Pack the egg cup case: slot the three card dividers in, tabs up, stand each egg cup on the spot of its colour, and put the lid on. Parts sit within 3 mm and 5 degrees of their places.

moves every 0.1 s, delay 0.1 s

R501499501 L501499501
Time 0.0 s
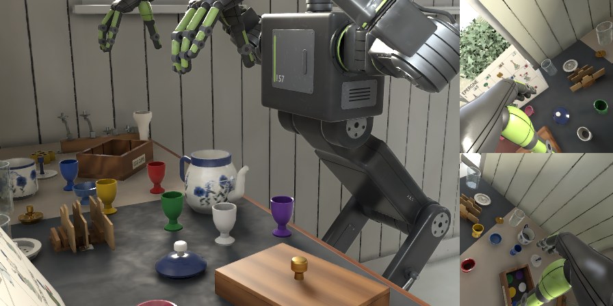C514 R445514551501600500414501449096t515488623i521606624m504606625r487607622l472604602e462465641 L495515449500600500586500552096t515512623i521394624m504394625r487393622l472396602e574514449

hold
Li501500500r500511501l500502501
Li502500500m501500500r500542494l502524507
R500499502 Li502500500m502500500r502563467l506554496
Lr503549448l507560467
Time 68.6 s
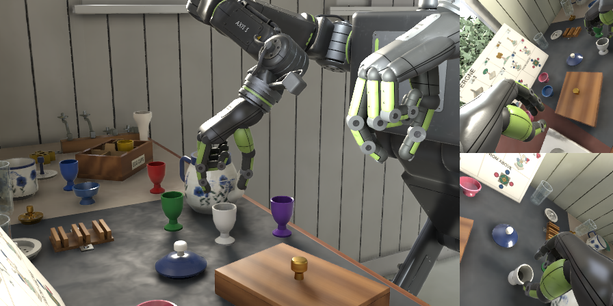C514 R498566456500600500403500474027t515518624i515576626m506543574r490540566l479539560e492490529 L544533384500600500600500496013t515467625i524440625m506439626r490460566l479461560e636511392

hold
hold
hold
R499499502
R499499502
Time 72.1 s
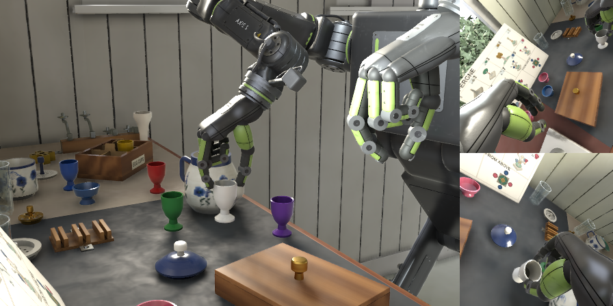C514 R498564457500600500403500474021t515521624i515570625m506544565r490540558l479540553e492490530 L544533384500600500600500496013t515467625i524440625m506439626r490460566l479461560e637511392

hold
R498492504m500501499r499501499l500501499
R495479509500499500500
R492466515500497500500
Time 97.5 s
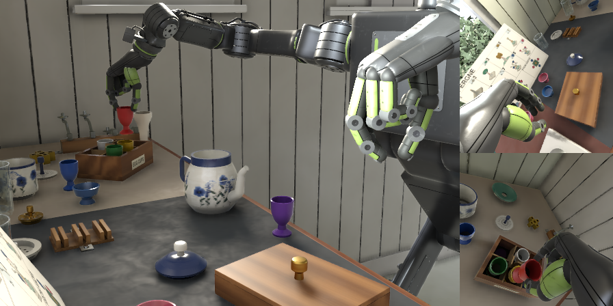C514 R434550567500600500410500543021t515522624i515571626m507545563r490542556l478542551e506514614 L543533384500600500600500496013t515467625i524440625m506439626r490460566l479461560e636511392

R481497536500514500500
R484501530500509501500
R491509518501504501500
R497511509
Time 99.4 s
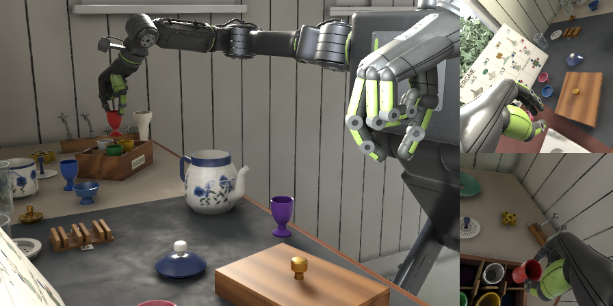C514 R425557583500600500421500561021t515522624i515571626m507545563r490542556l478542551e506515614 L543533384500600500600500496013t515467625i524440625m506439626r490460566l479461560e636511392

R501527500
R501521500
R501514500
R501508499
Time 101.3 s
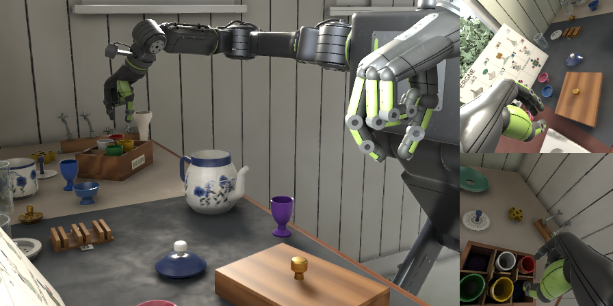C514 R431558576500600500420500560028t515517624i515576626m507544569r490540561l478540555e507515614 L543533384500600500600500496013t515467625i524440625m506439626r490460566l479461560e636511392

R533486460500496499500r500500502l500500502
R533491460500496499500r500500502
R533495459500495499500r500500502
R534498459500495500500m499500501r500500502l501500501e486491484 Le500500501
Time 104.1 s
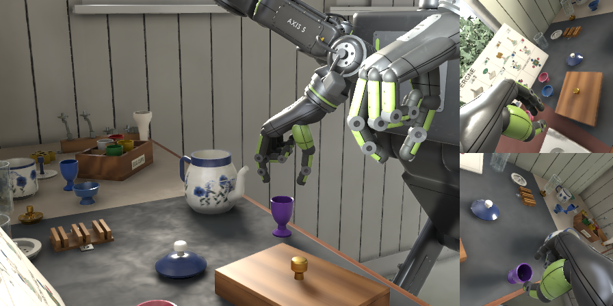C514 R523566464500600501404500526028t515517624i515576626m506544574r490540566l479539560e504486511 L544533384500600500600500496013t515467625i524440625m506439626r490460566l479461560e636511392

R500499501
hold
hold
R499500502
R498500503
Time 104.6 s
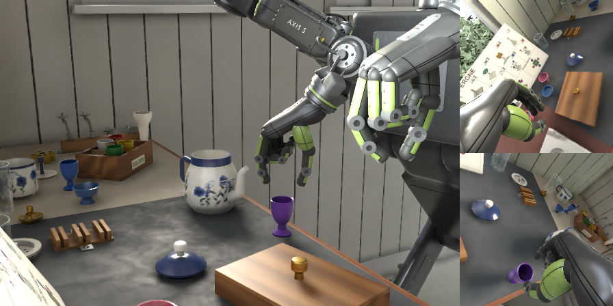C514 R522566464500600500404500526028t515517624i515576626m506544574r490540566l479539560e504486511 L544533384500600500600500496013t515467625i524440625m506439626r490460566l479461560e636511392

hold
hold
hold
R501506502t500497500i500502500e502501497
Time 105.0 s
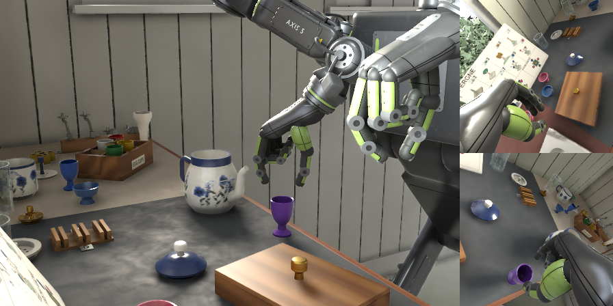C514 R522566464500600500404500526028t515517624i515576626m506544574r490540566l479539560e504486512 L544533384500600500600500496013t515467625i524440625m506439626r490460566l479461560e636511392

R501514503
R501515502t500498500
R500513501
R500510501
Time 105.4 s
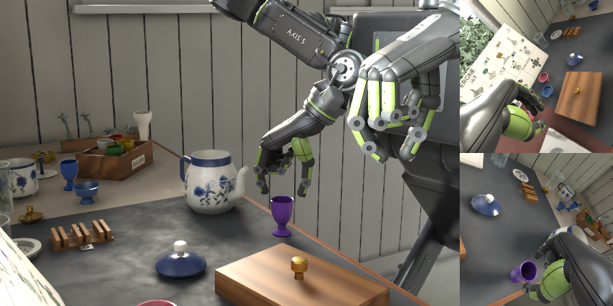C514 R522571465500600501404500526031t515515624i515578626m506544574r490540566l479539560e504488510 L544533384500600500600500496013t515467625i524440625m506439626r490460566l479461560e636512392

R500508502
hold
hold
R500499501
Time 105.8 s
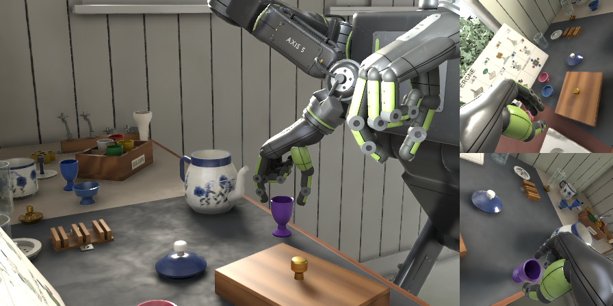C514 R522574465500600500404500526031t515515624i515578626m506544574r490540566l479539560e504490509 L544533384500600500600500496013t515467625i524440625m506439626r490460566l479461560e636512392

hold
Rt500506500i500494500
hold
Rt500505500i500494500
Rt500504500i500493500
Rt500504500i500493500
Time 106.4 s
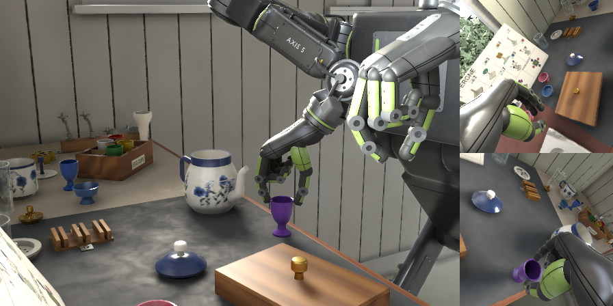C514 R522574465500600500404500526023t515520624i515573626m506544574r490540566l479539560e504490509 L544533384500600500600500496013t515467625i524440625m506439626r490460566l479461560e636512392

Rt500502500i500496499
Rt501507499i501493498m500500498r500500498l500501498
Rt501509498i501491498m501500497r500500497l501500497
Ri501492498r500500497l501501497
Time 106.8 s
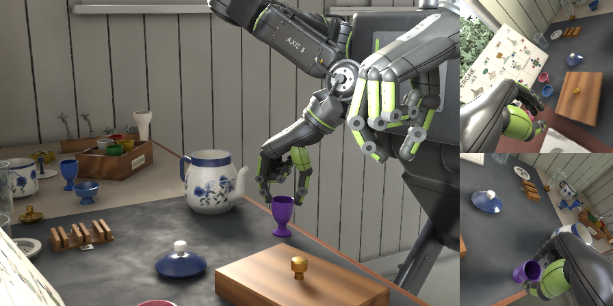C514 R522574465500600500404500526022t515521625i515570626m506544573r490540565l478539558e504490509 L544533384500600500600500496013t515467625i524440625m506439626r490460566l479461560e636512392

R500495501t501511498i501490498m500500497r500500497l501501497
R501490501m500500497r500500497
R501484502t501510498m500500497r500500497l500500498
R500481502
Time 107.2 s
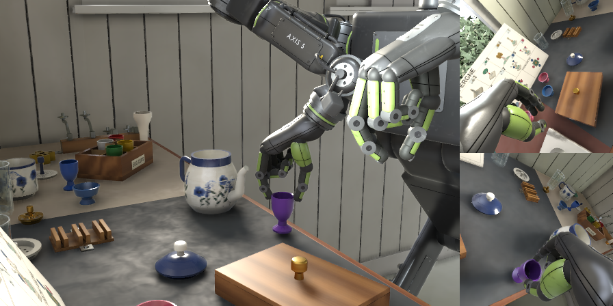C514 R522572465500600500403500526021t515521624i515570626m506544569r490540561l479540555e504489509 L544533384500600500600500496013t515467625i524440625m506439626r490460566l479461560e636512392

R500481502m500500497r500501497l500500498
R500483501
R501490501m500500497r500501497l500501498
R500496501
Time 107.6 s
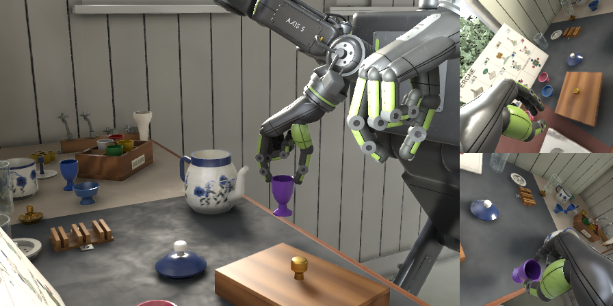C514 R522565465500600500404500526021t515521624i515570626m507544566r490541558l479540553e504485512 L544533384500600500600500496013t515467625i524440625m506439626r490460566l479461560e636512392

Rm500501497r500501499l500501499
hold
R500497501
R501485502r499501499
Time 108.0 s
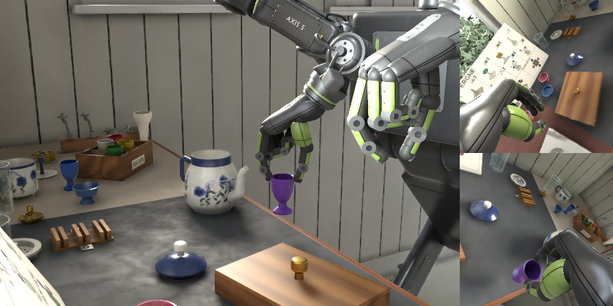C514 R522564465500600500404500526021t515521624i515570626m507545563r490542557l478541551e504485512 L544533384500600500600500496013t515467625i524440625m506439626r490460566l479461560e636512392

R500471502500501500500e504483507
R499460504500502500500e505478512
R496454506500504500500e505475516
R489454512500506500500e508469523
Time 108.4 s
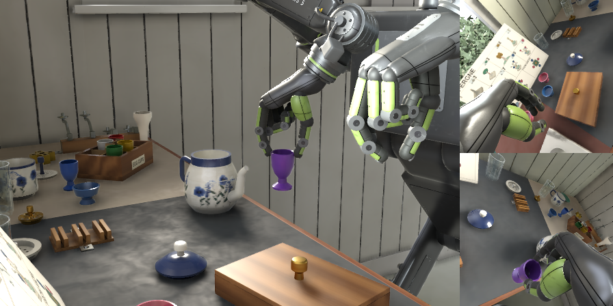C514 R522551465500600500404500528021t515521624i515570626m507545563r490543556l478542551e505478516 L544533384500600500600500496013t515467625i524440625m506439626r490460566l479461560e636511392

R482457518500507500500e505471530
R474468526500507500500e500477535
R468479531500507500500e503476538
R464489534500508500500e502481538
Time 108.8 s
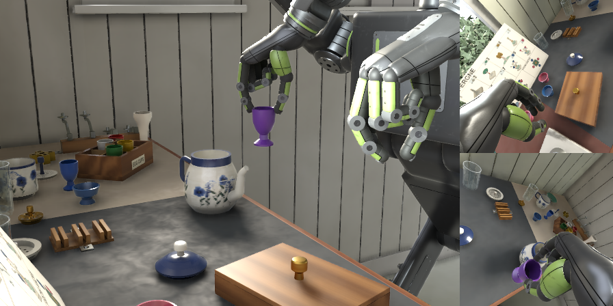C514 R512535474500600500408500538021t515521624i515570626m507545563r490543556l478542551e506467529 L544533384500600500600500496013t515467625i524440625m506439626r490460566l479461560e636511392

R464494535500508500500e494494537
R463498536500508500500e488503536
R462500536500508501500
R463499536500507501500
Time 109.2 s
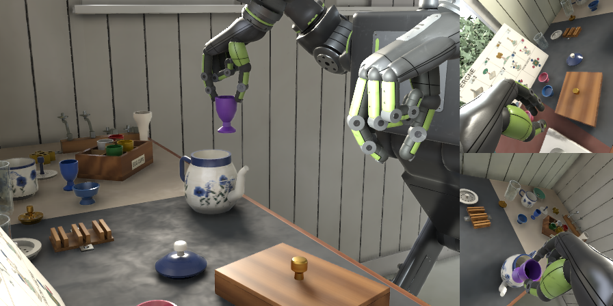C514 R496533488501600500413501549021t515521624i515570626m507545563r490543556l478542551e504463546 L544533384500600500600500496013t515467625i524440625m506439626r490460566l479461560e636512392

R464499535500507500500
R463499535500508500500
R463499535500508501500
R463499536500507501500
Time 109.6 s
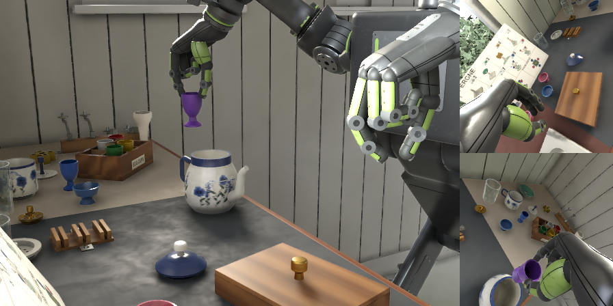C514 R479533503501600500419501558021t515521624i515570626m507545563r490543556l478542551e499467561 L544533384500600500600500496013t515467625i524440625m506439626r490460566l479461560e636511392

R464499536500507501500
R464499535500508500500
R463499535500508500500
R463500535500508501500e500511520
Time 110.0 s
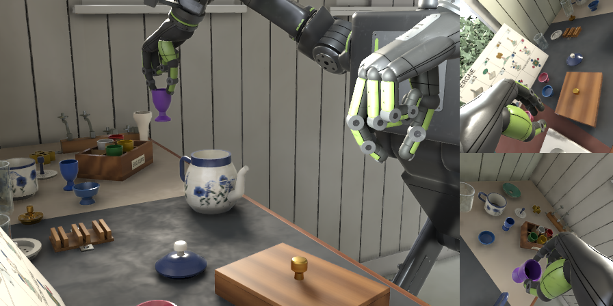C514 R463533518501600499426501567021t515521624i515570626m507545563r490543556l478542551e497474575 L544533384500600500600500496013t515467625i524440625m506439626r490460566l479461560e637512392

R464499535500507501500e500510517
R464498534500507501500
R464499535500508501500e496517513
R464500535500508501500e496517511
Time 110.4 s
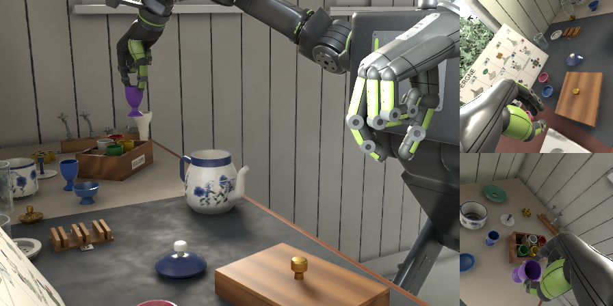C514 R446533533500600499434501575021t515521624i515570626m507545563r490543556l478542551e496479583 L544533384500600500600500496013t515467625i524440625m506439626r490460566l479461560e636511392

R463499535500507500500e495516507
R464500534500507500500e494516504
R464503534500508501500
R465508533500507501500
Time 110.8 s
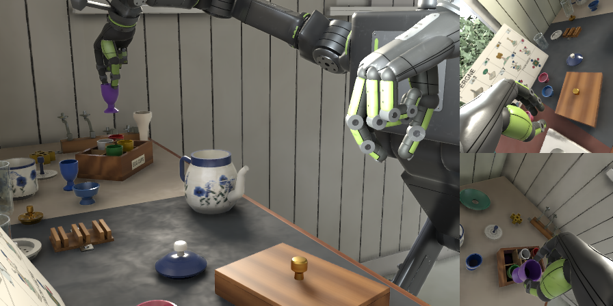C514 R430534548501600499443501582021t515521624i515570626m507545563r490543556l478542551e494486587 L543533384500600500600500496013t515467625i524440625m506439626r490460566l479461560e636511392

R468514530500506501500e492517497
R479527520500504501500e492521499
R491537509500502501500
R498534502
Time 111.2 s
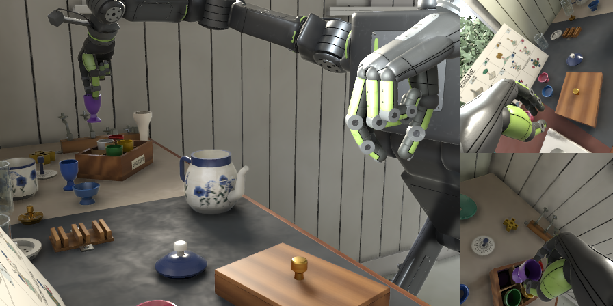C514 R418544558500600499449501586021t515521624i515570626m507545563r490543556l478542551e491493586 L543533384500600500600500496013t515467625i524440625m506439626r490460566l479461560e637511392

R501525500500501501500t500509499e497513501
R502513500e498510501
hold
hold
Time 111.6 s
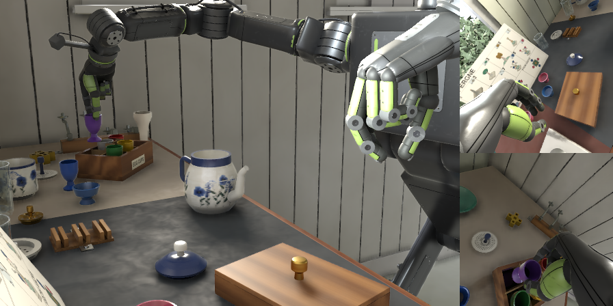C514 R418553559500600499450501587022t515521625i515570626m507545563r490543556l478542551e490499587 L543533384500600500600500496013t515467625i524440625m506439626r490460566l479461560e636512392

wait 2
R501498499
R502498498
R502498499
hold
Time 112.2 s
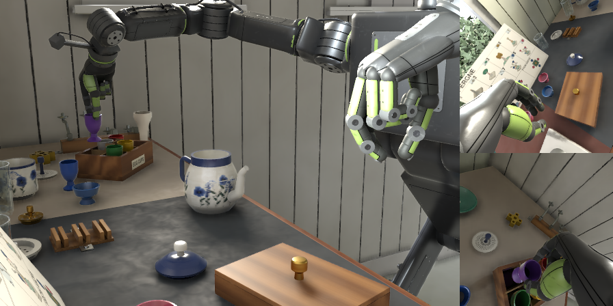C514 R418553558499600499450501587022t515521625i515570626m507545563r490543556l478542551e490499587 L543533384500600500600500496013t515467625i524440625m506439626r490460566l479461560e636512392

hold
R500502500
R499507500
R500516500
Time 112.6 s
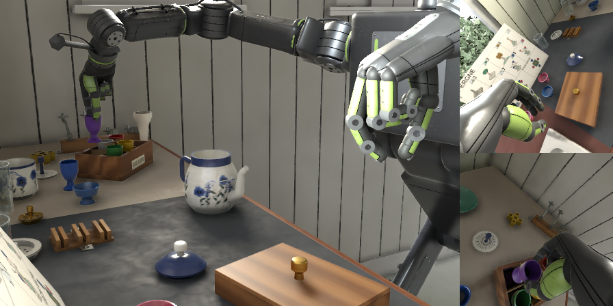C514 R417554558499600499450501587022t515521625i515570626m507545563r490543556l478542551e490499587 L544533384500600500600500496013t515467625i524440625m506439626r490460566l479461560e636512392

R501524500
R501528501
R501527501
R501521501
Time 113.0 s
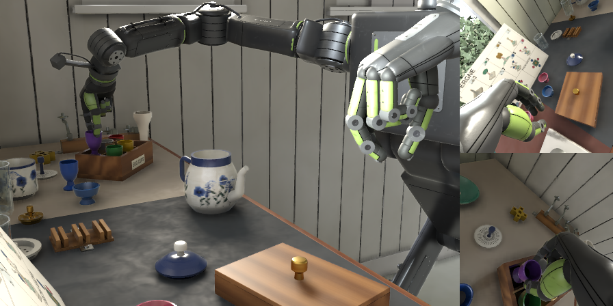C514 R417565558500600499450501587022t515521625i515570626m507545563r490543556l478542551e489503586 L543533384500600500600500496013t515467625i524440625m506439626r490460566l479461560e636512392

R501514500
R501509500
R501505500
R501502500e499506500
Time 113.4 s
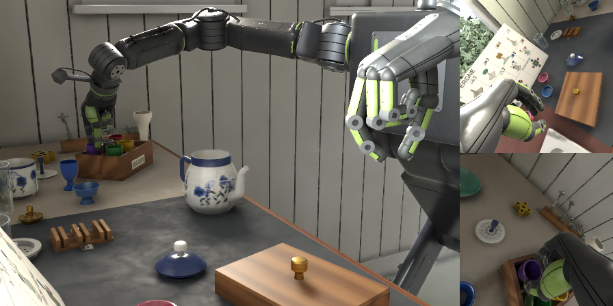C514 R417572558500600499450501587022t515521625i515570626m507545563r490543556l478542551e488506586 L543533384500600500600500496013t515467625i524440625m506439626r490460566l479461560e636512392

Re499505500
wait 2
Rt501508499i501493499
Rt500503500i500498500
R501498500t500499500i500501500
Rt500497500i500503500
Rt500496500i500504500
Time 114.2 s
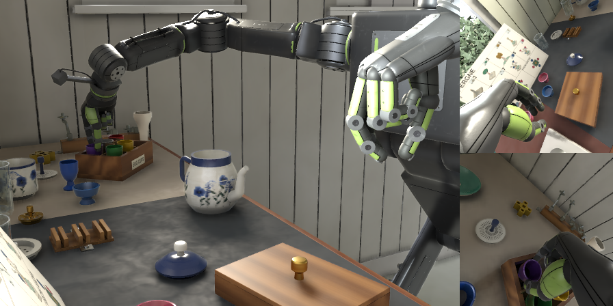C514 R417572558500600499450501587023t515520625i515571626m507545563r490543556l478542551e488507586 L544533384500600500600500496013t515467625i524440625m506439626r490460566l479461560e637511392

hold
Rt500499500m500499504r500500503l500499502
Rt500501500m500499506r500499504l501497503
Rm500500506r500498507l501498505
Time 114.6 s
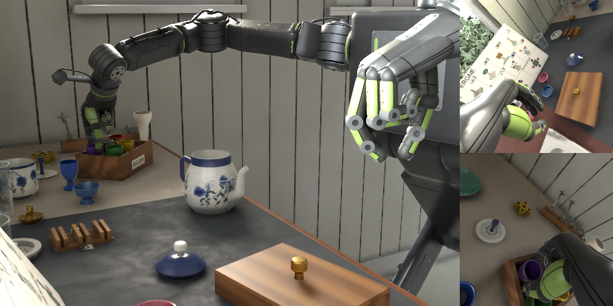C514 R417572558500600499450501587028t514517625i515575626m507545564r490543557l478541552e488507586 L543533384500600500600500496013t515467625i524440625m506439626r490460566l479461560e637511392

Rm500500506l500499503
R501497501m500500505r500501503l500500502
R501490501m500499504r500500502l500500502
R501482498r500500502l501500502
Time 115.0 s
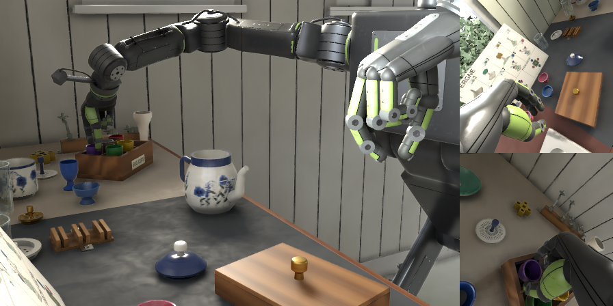C514 R417572558500600499450501587027t515518625i515575626m507544572r490541563l478539556e488507586 L543533384500600500600500496013t515467625i524440625m506439626r490460566l479461560e637511392

R498480487
R494482474501500500500r500499501l501500502
R490487463r500499501
R488491457l500500501
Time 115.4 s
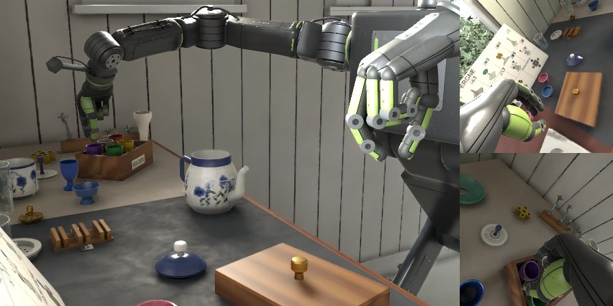C514 R416564553500600499450500587026t515518625i515575626m507543574r490541565l479539559e487505581 L544533384500600500600500496013t515467625i524440625m506439626r490460566l479461560e637511392

R489494456501500499500e492498450
R490496460e494500449
R493504473
R497512487
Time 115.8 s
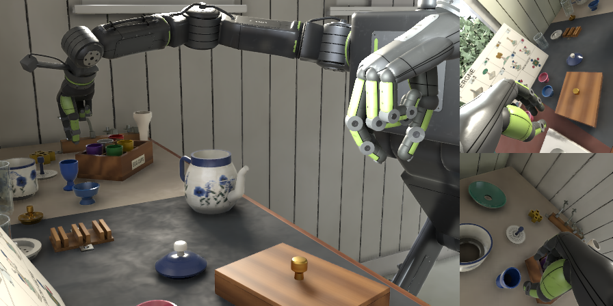C514 R411562534501600501450500587026t515518625i515575626m507543574r490540566l479539560e483504560 L543533384500600500600500496013t515467625i524440625m506439626r490460566l479461560e636512392

R499510497
R500503500
hold
hold
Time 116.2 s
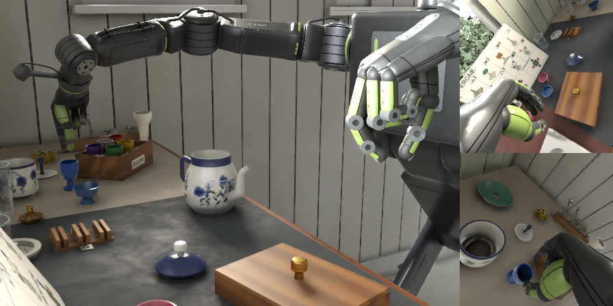C514 R410566531501600501450500587026t515518625i515575626m507543574r490540566l479539560e483506556 L544533384500600500600500496013t515467625i524440625m506439626r490460566l479461560e637512392

R501506501500500501500t501497500i500504500
R501514502
R501516502
R501513501t500499500
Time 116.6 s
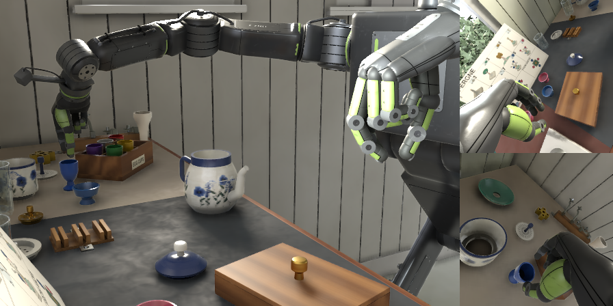C514 R410569531500600501450499587030t515516625i515578626m507543574r490540566l479539560e483508556 L544533384500600500600500496013t515467625i524440625m506439626r490460566l479461560e637512392

R501510501
R501507501
hold
hold
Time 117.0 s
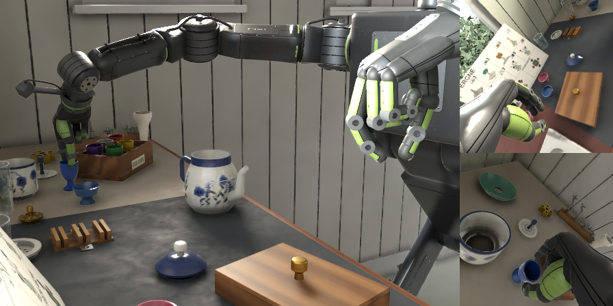C514 R410574531500600501450499587031t515515625i515579626m507543574r490540566l479539560e482511556 L544533384500600500600500496013t515467625i524440625m506439626r490460566l479461560e637512392

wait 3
R501499501
hold
hold
Rt500506500i500494500
hold
Rt500505500i500493500
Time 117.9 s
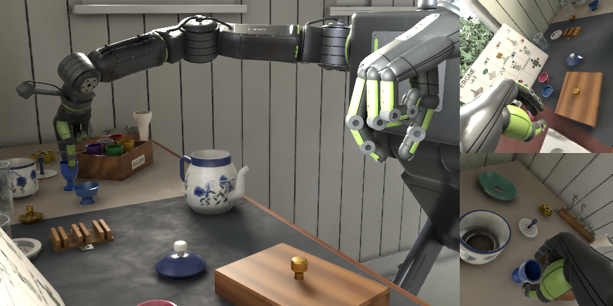C514 R410575531500600501450499587029t515516625i515577626m507543574r490540566l479539560e482511556 L544533384500600500600500496013t515467625i524440625m506439626r490460566l479461560e637512392

Rt500505500i500493500
Rt500501499i500497499
Rt500506499i500494499m500500499r500500499l500500499
Rt501510498i501491498m500500497r500500497l501500497
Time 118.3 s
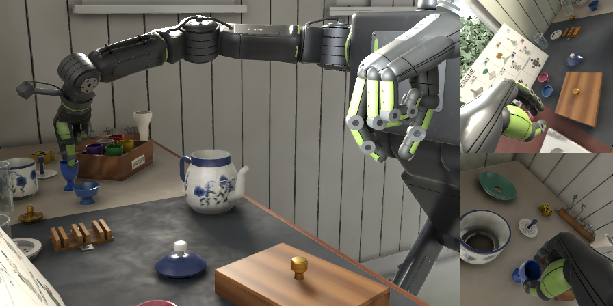C514 R410575531500600501450499587023t515520625i515572626m507543574r490540566l479539560e482511556 L544533384500600500600500496013t515467625i524440625m506439626r490460566l479461560e637512392

hold
Rt500511498i501490498m500500497r500500497l501501497
R501494501m500500497r500500497l501501497
R501490501t501510498m500500497r500500497
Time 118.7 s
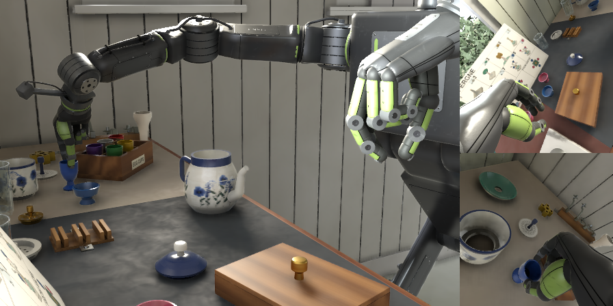C514 R410575531500600501450499587021t515521624i515571626m507543571r490540563l479539557e482511556 L544533384500600500600500496013t515467625i524440625m506439626r490460566l479461560e637512392

R501485501m500500497r500500497l500500498
R502481500
R502480500m500500497r500501497l500500498
R501482501
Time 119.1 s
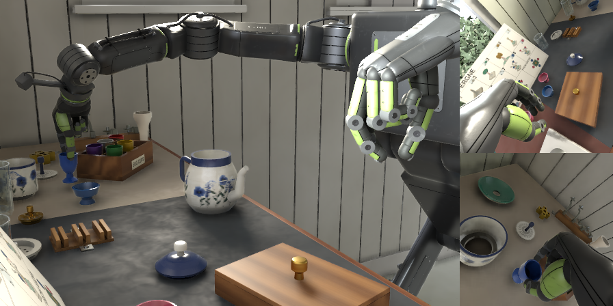C514 R410569531500600501450499587021t515521624i515571626m507543567r490540559l479540554e482508557 L543533384500600500600500496013t515467625i524440625m506439626r490460566l479461560e637512392

R501489501
Rm500501498r500501499l500501499
R501499500
hold
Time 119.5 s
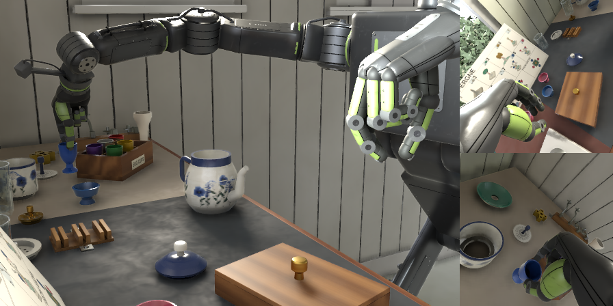C514 R410565531500600501450499587021t515521624i515571626m507544564r490541557l479540552e483506557 L544533384500600500600500496013t515467625i524440625m506439626r490460566l479461560e637512392

R501497501m500501499r500501499l500501499
R505488507e501491507
R509477514
R514472524
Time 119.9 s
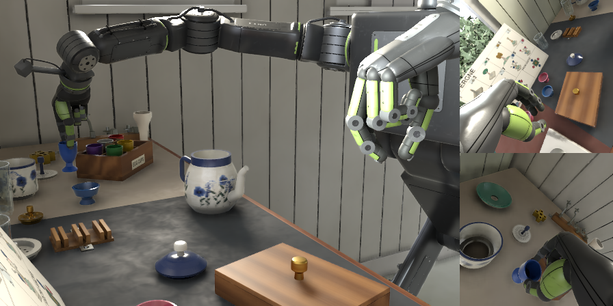C514 R410563532500600501450499587022t515521624i515571626m507545563r490542556l478541551e483505559 L543533384500600500600500496013t515467625i524440625m506439626r490460566l479461560e637512392

R519473532
R523479538
R524485541500501500500
R525491543e517500547
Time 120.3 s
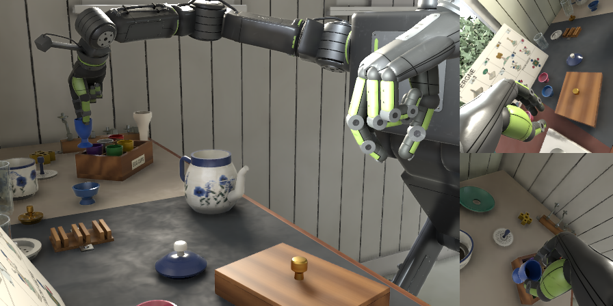C514 R417552545499600501450499587022t515521624i515571626m507545563r490542556l478542551e486500576 L544533384500600500600500496013t515467625i524440625m506439626r490460566l479461560e637512392

R525495543
R525497542
R526497542
R525497541
